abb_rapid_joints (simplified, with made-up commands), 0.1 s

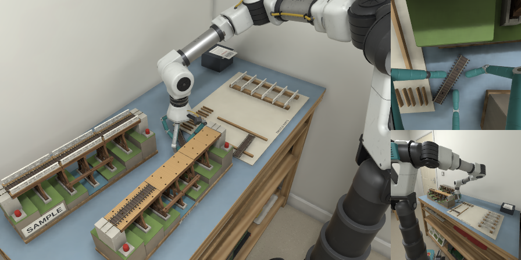R joints 65 65 -91 88 -100 66 -168, 472 -375 -11, 0 0 -100, 97 23 0, 47, tips 0 -30 168, 26 15 167, -26 15 168. Torso joints 486. Base. Camera 500 480 817, -7 -75 -66, -100 9 0
MoveAbsJ [64.9,65.2,-91.1,87.8,-100.5,65.7,-168.2], v10, fine, tool0;
g_MoveTo 47.2;
Set_thumb [0.0,-29.7,167.7];
Set_index [26.1,15.0,167.2];
Set_middle [-26.1,15.2,167.7];
Set_torso [486.3];
Set_base [0.0,0.0,0.0];

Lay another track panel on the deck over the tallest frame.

MoveAbsJ [65.2,65.4,-91.1,88.3,-100.6,66.2,-168.7], v20, fine, tool0;
g_MoveTo 47.3;
Set_thumb [0.0,-30.0,167.4];
Set_index [26.0,15.1,167.3];
Set_middle [-26.2,15.1,167.6];
Set_base [0.0,0.1,0.0];
